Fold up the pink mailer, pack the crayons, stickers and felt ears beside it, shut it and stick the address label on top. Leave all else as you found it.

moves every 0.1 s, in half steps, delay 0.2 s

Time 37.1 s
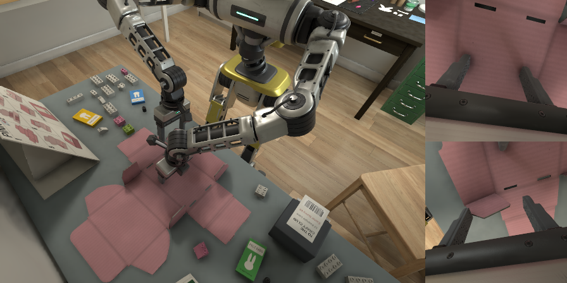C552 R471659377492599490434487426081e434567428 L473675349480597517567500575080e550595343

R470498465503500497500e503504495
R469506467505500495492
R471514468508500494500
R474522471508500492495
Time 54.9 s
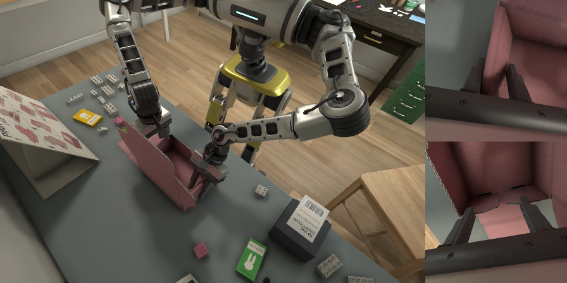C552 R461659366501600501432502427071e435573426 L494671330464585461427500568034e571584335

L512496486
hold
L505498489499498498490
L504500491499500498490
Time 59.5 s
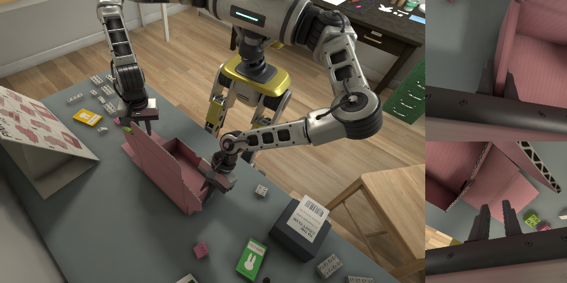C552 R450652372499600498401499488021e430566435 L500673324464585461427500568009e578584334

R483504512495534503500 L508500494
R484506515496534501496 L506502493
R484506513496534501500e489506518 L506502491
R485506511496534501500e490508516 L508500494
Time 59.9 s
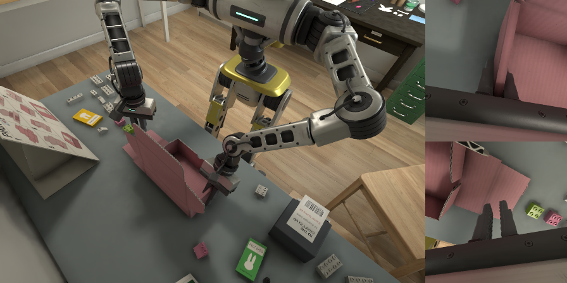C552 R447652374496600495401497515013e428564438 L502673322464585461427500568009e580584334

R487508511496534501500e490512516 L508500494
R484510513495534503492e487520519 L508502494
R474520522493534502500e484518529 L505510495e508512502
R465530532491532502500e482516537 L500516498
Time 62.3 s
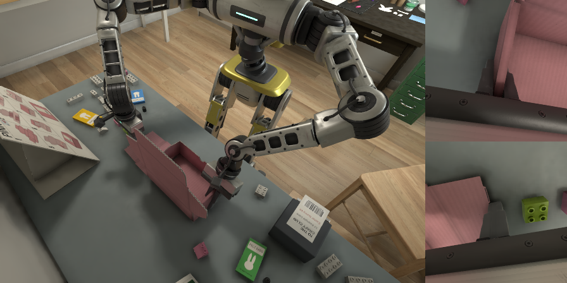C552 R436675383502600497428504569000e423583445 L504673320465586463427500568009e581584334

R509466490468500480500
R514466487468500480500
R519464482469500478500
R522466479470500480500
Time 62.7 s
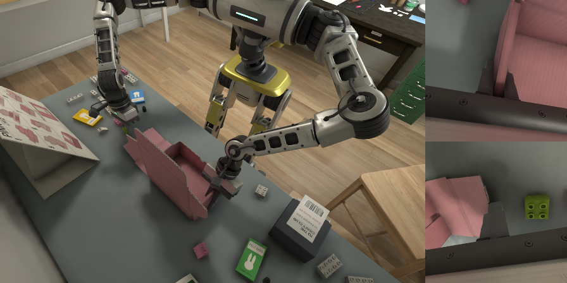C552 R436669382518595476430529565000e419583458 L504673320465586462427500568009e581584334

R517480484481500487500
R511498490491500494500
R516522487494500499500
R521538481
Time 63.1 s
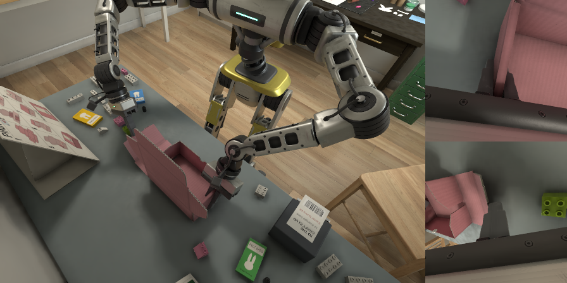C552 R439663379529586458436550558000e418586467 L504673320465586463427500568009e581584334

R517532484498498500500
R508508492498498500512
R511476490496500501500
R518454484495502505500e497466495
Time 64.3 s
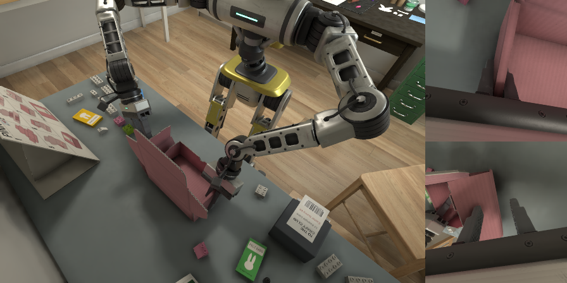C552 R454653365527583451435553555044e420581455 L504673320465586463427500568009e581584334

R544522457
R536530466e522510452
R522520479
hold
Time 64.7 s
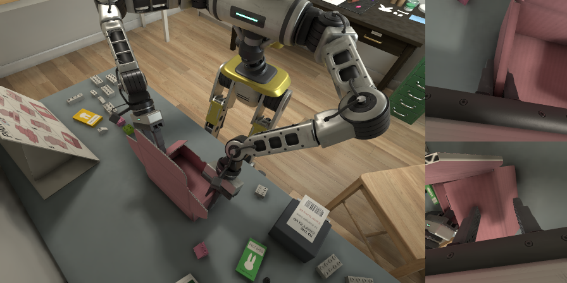C552 R465655355527583452435553555053e424582443 L504673320465586463427500568009e581584334

hold
hold
hold
R504508499505502514503
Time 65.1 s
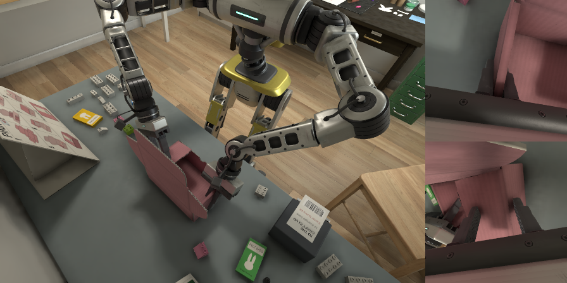C552 R467657352527583451435553555054e426583439 L504673320465586463427500568009e581584334

R509514498509506529500
R509514496510508535500
R505514495510508535500
R501518496510508535500
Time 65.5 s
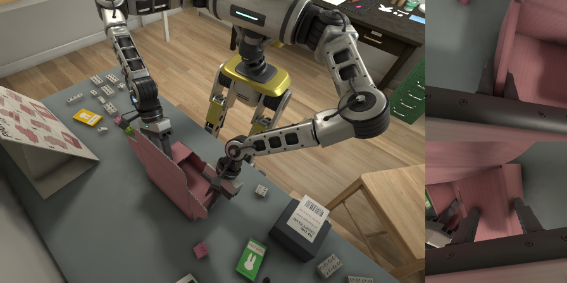C552 R468658352517587454431544558057e428580435 L504673320465586463427500568009e581584334

R499520496510508535500e542488449
R499522498510508535500e546496448
R496524499508508535497e550502449
R496530501504506532500
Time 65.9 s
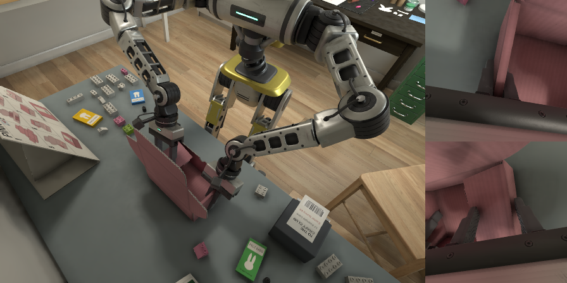C552 R469662352491591460426521564057e436577424 L504673320465586463427500568009e581584334

R494532500499504527495
R493532502498504516500
R495528503496502509496
R492518506
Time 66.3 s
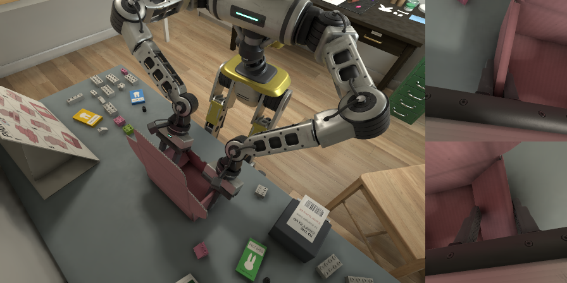C552 R468667352467587463427502568050e445579415 L504673320465586463427500568009e581584334

R491506510500500500487
R487500511
R488498507500500500490
R488496507500500500486
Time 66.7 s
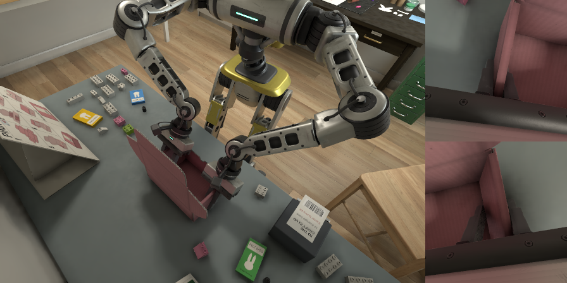C552 R467671353463585461428500569034e445582415 L504673320465586463427500569009e581584334

R487494509
hold
hold
R491500502501500502490
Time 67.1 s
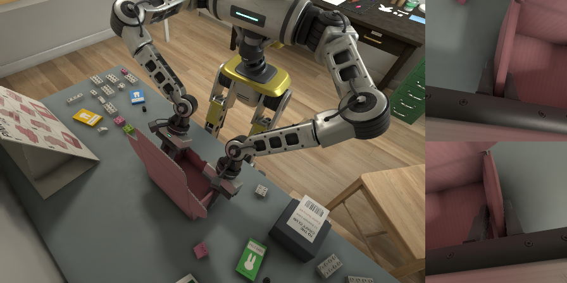C552 R466670355465585461427502569023e443581417 L503673321464586463428499569009e581584334

R491500502501500502490
R496500501501500502491
R498500500501500502492
R500500498501500502494
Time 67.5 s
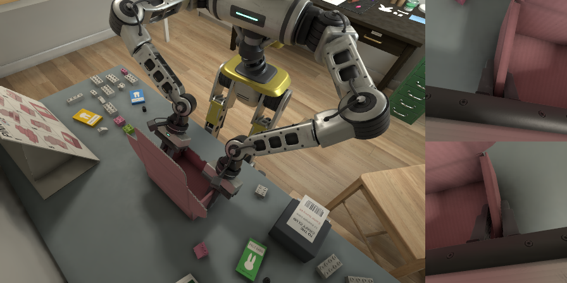C552 R465670355465585461427502569016e442580417 L503673321464586463428499569009e581584334

R500500498501500502495
R502500499502500500495
R502500499500500500495
hold
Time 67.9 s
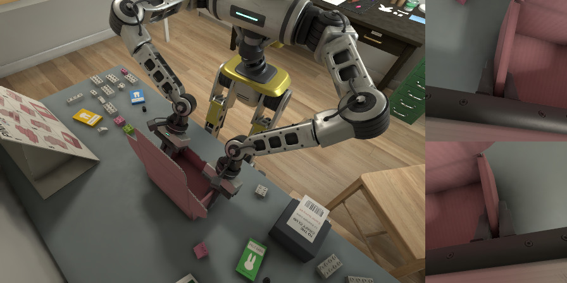C552 R464670356463585461427500569009e443580417 L503673321464586463427499569009e581584334

hold
R503500497
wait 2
R503500497500500498508
R503502497
R503512497
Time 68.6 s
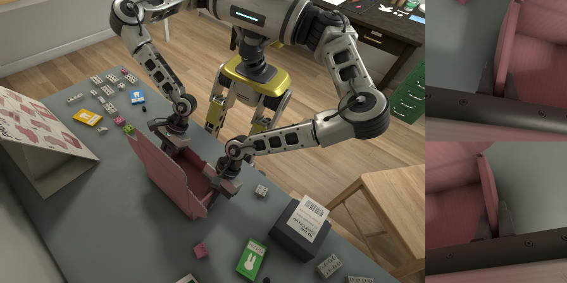C552 R464670356463585461427500569009e443580417 L503673321464586463427499569009e581584334

R502524499
R502530499500500500508e502532500
R502536499e499536504
R502534499500500500508e501532502
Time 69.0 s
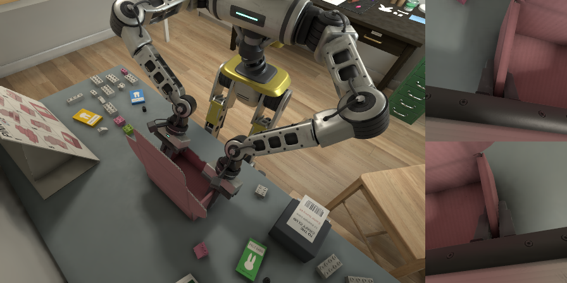C552 R464671355463585461427500569010e443581417 L503673321465586463427500568009e581584334

R502536499
R500536498
R500534498498500501500
R500534498
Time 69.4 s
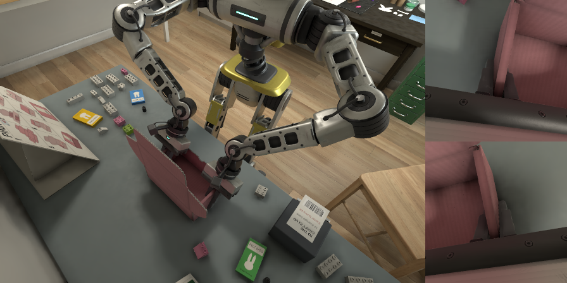C552 R464673356464585462427500569010e442585418 L504673321465586463427500568009e581584334

hold
hold
hold
R500514498497500503492 L497506495
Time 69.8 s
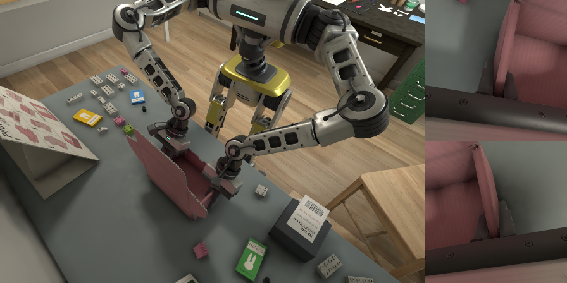C552 R465674356465586463427500569010e442586418 L504673321465586463427500568009e581584334

R500498498 L494498492
R501494496 L492496490
R498494500 L491498496
R483498516498498501504 L480500515
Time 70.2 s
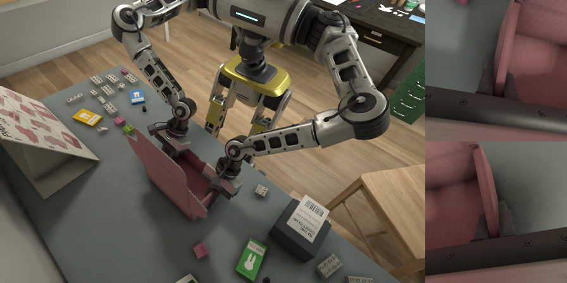C552 R464673355464585462428500569009e442585418 L503673320464585462428500569009e581584334

R467500533e470486528 L463500532
R459500541500498500500e467486533 L455500538
R461500542e463498542 L457502541
R461500540e458510553 L457502539
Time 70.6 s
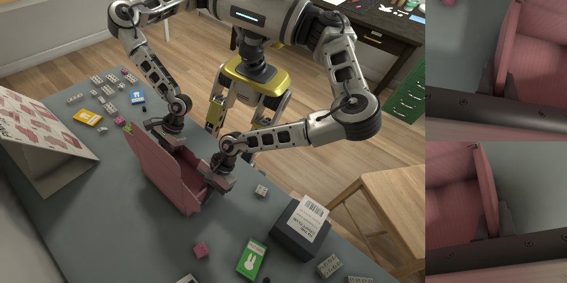C552 R459673360463585462428500569009e439584421 L498673324463585461428500569009e578586334

R462500538500498500519e465506547 L460502537500500500519
R478500523 L474502522
R490502508
hold
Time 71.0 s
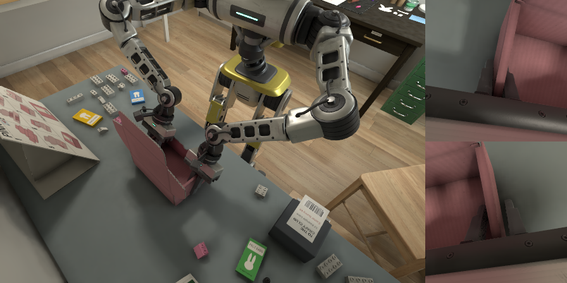C552 R451673368464585462427500569028e431584431 L489672332463585461428500569026e568587336

R498496500502502499500 L500496500502500499500
R500464502511502490500 L502466500511500488500
R500430502521500481500 L502430500521500481500
R503410505527500476500 L503408503525500475500
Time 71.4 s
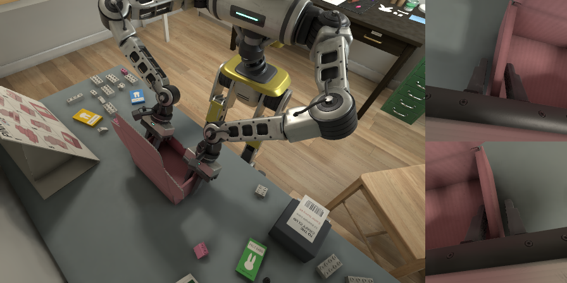C552 R451672369465586463428500569028e430584432 L489672333465586463427500569028e567587336

R507410506525500475500e493438519 L507408506524500477500e497438503
R507442504515500483500 L504442507516500485500e497458503
R503480503506500493500
L500502502502500499500
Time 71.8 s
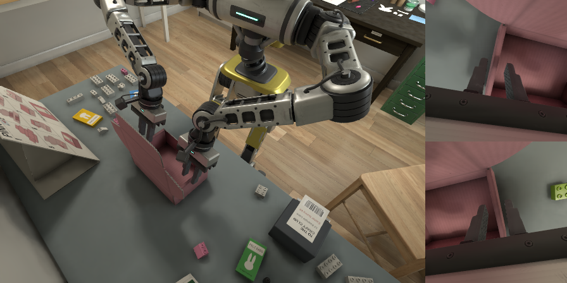C552 R451653369480596478427500569028e428571436 L489653333480595478427500569028e567574336

hold
hold
hold
hold
R500502500
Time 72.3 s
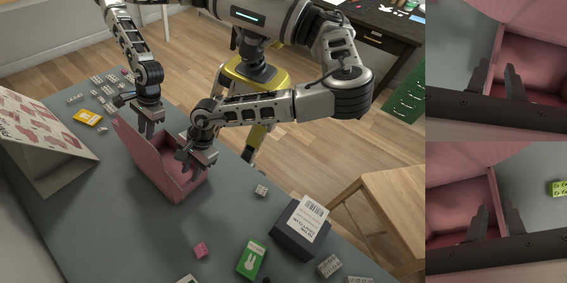C552 R452652370481596480427500569028e428569437 L490652334481596480428500569028e566572336

R502502500 L502502500
hold
R500502500
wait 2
L500502500
R500502500e501494496 Le496498501
Re501490494 Le494492500
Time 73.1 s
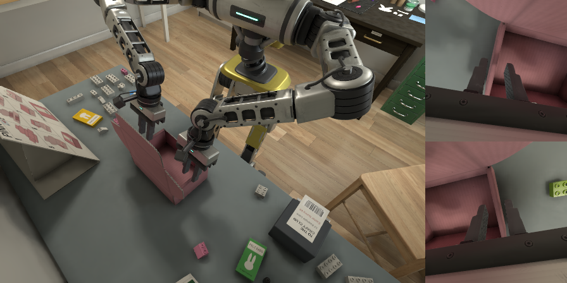C552 R452653370481596480427500569028e428570437 L490652334481596480427500569028e566572336

Re502488492 Le494488500
Re502488492 Le492486500
Re502486492 Le491484502
R500500500e504486493 Le492486500
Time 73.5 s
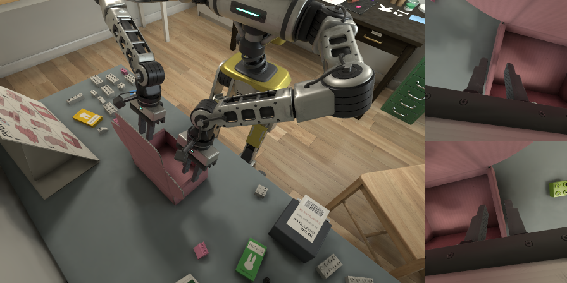C552 R452653370481596480427500569028e428568436 L490653334481596480428500569028e566571336

Re504490493 L500500500e494488500
R500498500
Re500496498 Le500498502
hold
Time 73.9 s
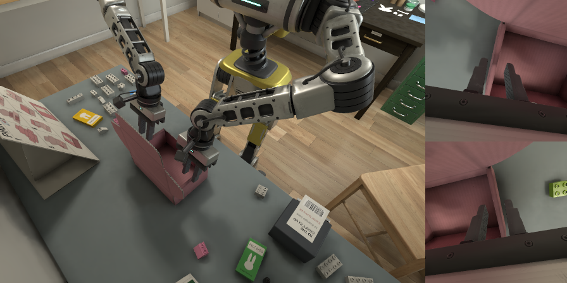C552 R452652370481596480427500569028e428565434 L490653334481596480427500569028e564567336

hold
R500500500
hold
R500496502 L502500499500500500507
R499468514502498500500 L523502473500496498500
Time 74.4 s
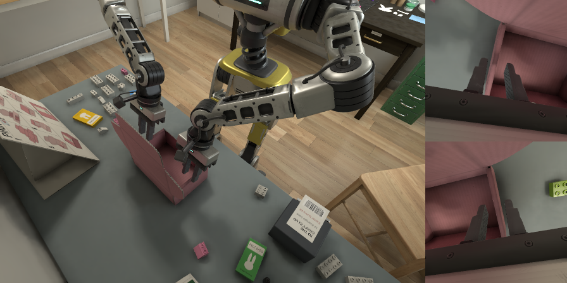C552 R452653370481596480427500569028e429564434 L490653334481596480427500569028e564567336

R496434532502496499500 L550506442502492499508
R496416547503496497500 L566510426502490499500e556502489
R494416556505494495500 L571510425502488499507e556500491
R491418560505494495500 L569510425503488497500e553500495
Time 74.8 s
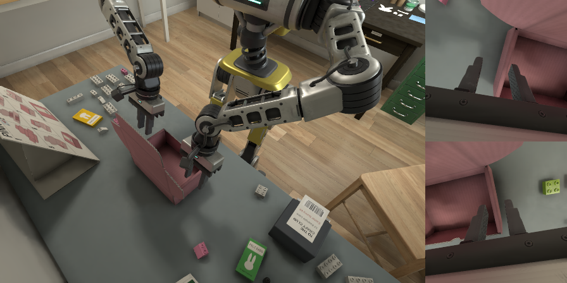C552 R451645373482596481426500568028e426560439 L495653327482596480426500567043e569567335

R491420560507494496500 L569510423503490497508e546504497
R494418558507494498500 L567508422502490499500
R493418560505494497500 L567508424502488499507
R493418560505494495500 L567508424503488497500
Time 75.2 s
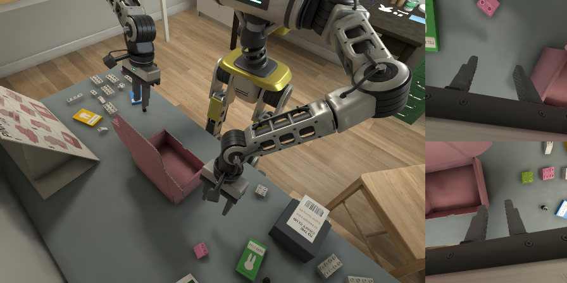C552 R450629384485597482424500565028e422550454 L508655313485597481421500561058e580568334

R491418560507494496500 L569508425503490497507
R492420558507492496500 L569510425502490499500
R494422556507494496500e507484564 L566510426502490499500e508512502
R496446540505496497500 L544506449502492499500
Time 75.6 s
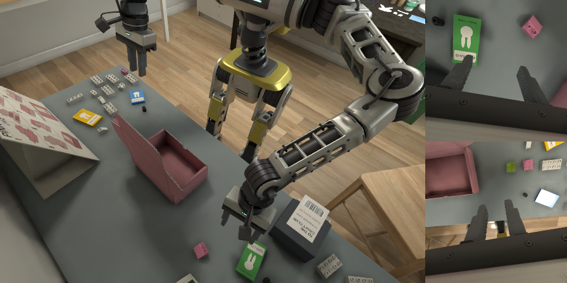C552 R448609399489598486421500561028e421545470 L525657294489598482416500553072e588571334

R498478516
L502500499
hold
L500500500
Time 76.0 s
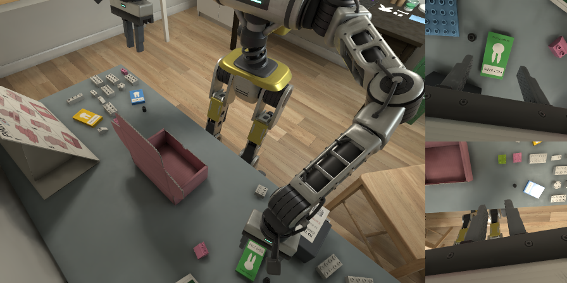C552 R447597407492599488418500558028e422543479 L535659283490598484413499549072e589573334

hold
hold
L498500500
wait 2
L498524501500500500497
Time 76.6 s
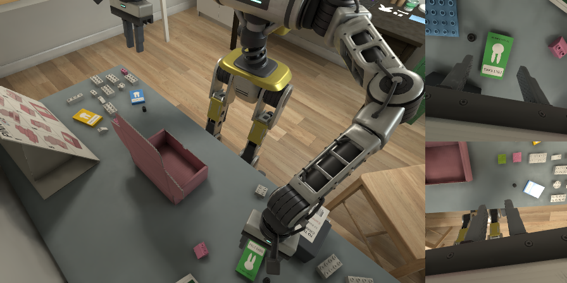C552 R447598407492599489419500558028e422543479 L534659283490598483413500549072e589573334

L498550501
L498560501500500500497
L498558500
L498550501
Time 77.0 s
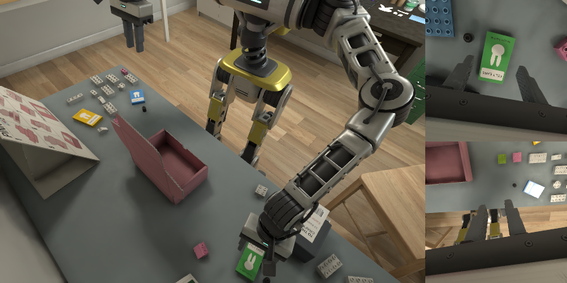C552 R447598407492599489419500558028e422543479 L534666283491598484413500549066e587576334

L500538500
L498520500
hold
hold
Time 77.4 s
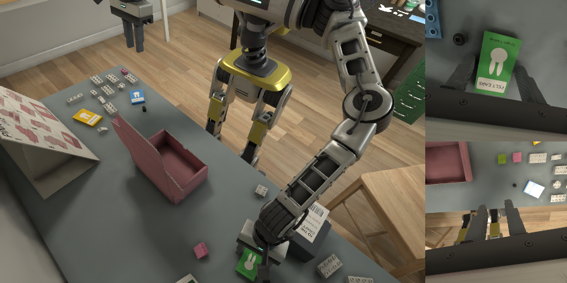C552 R447598407492599489419500558028e422543479 L534675283491598484413500549066e583583335

L500500500498502500497
hold
L502500499500500500497
hold
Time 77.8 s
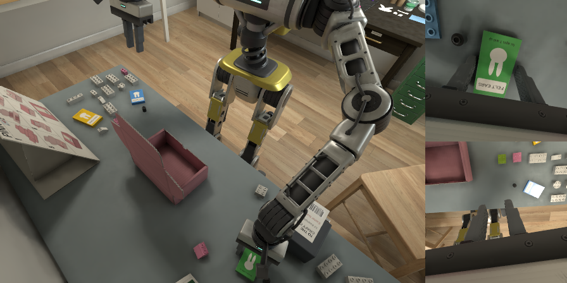C552 R447598407492599489419500558028e422543479 L534676283491598483413500549063e583584336

L500500500500500500497
hold
L500500500500500500497
hold
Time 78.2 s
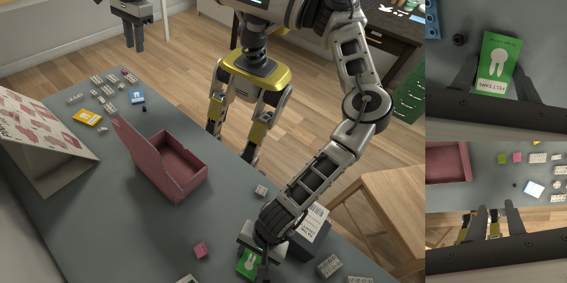C552 R447598407492599489419500558028e422543479 L534676283491598483413500549057e583584336

L500500500500500500497
hold
L500500500500500500497
hold
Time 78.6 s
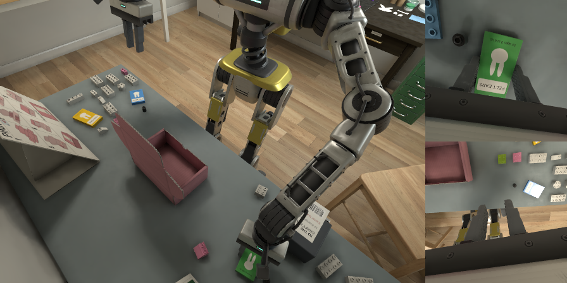C552 R447598407492599489419500558028e422543479 L534676283491598483413500549052e583584336

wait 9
L500498500
hold
hold
hold
L500454500e516466494
L497410505e533436492
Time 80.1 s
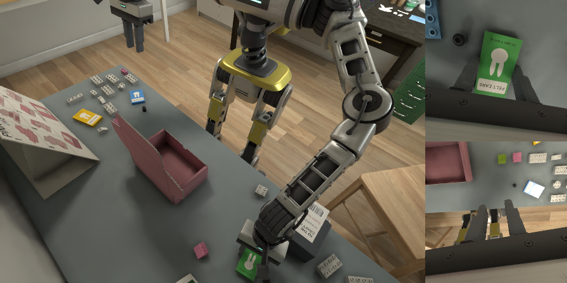C552 R447598407492599489419500558028e422543479 L534675283491598483413500549051e583584335

L486408531500502500500
L472432561500506498500
L461460581502508499500
L454480592502508500500
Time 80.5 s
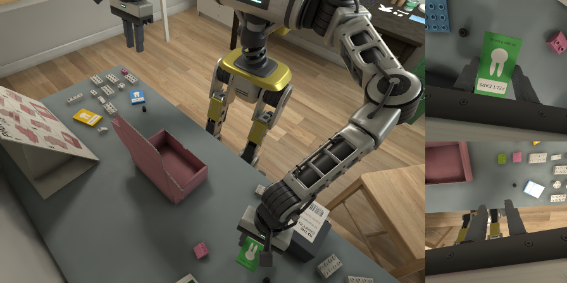C552 R447597407492599489419500558028e422543479 L532660288490598483414500550051e588573334

L451490597500508500500e490480498
L451490597500508500500e478480498
L451490597500510500500e474488497
L449492596500510500500e463490499
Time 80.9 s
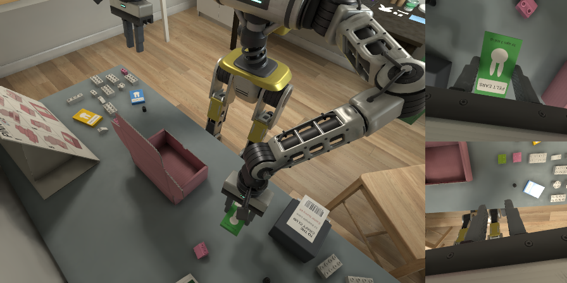C552 R447597407492599489419500558028e422543479 L522655308490598484417500556051e590568334

L439490588502510500500
L429488577502510500500
L416486563500508500500
L408488553500508500500e408502512
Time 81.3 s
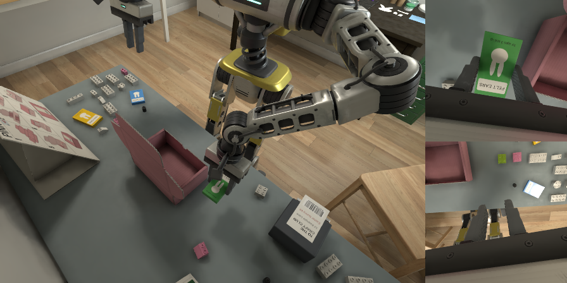C552 R447598407492599489419500558028e422544479 L509652328488598485421500562051e581565334

L402488545502510500500e409502518
L403496541502510500500e414508524
Re500504500 L419528533500508500500e421528527
L438560524500506502500e435546527
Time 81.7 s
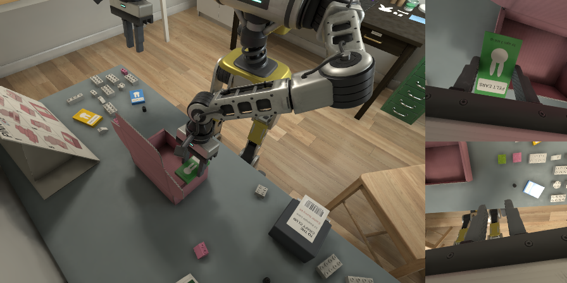C552 R447598407492599489419500558028e422543479 L489650340487598486426500567051e563565336

L468590513e455560524
L489600503
R500500500 L500580498
L502552499
